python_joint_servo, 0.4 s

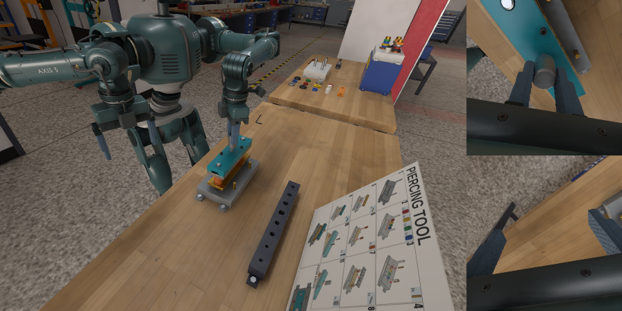R joints 111 82 -99 125 100 -98 53, 338 -346 203, 0 1 -100, 17 98 1, 104. L joints 98 -4 -93 70 -81 89 133, 459 -91 177, 0 0 -100, 86 -51 0, 26. Torso joints 430. Base. Camera 829 -538 549, -50 62 -61, 75 66 6
right.servo_j([1.936, 1.440, -1.719, 2.173, 1.743, -1.715, 0.919])
right.gripper.move(0.104)
left.servo_j([1.709, -0.061, -1.627, 1.226, -1.419, 1.562, 2.317])
left.gripper.move(0.026)
torso.move(0.430)
base.move(0.000, 0.000, 0.000)

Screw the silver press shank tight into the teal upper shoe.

left.servo_j([1.705, -0.059, -1.629, 1.230, -1.422, 1.558, 2.316])
left.gripper.move(0.016)
